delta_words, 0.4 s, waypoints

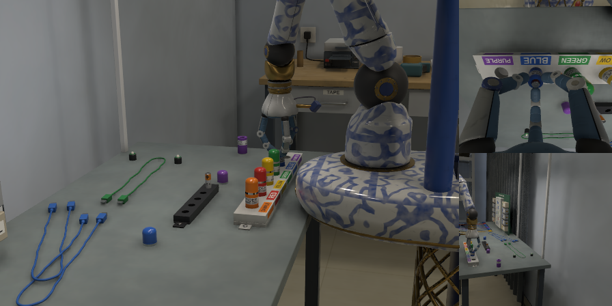R 122 420 1485, 1 100 1, -72 2 -69, 23, tips 0 -21 145, 18 10 145, -16 9 145. Base. Camera 489, -1 28 96, 100 2 0

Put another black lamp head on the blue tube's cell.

R left 24 up 22 away 10 open 18t500492501i508505501m491505501 B500500500
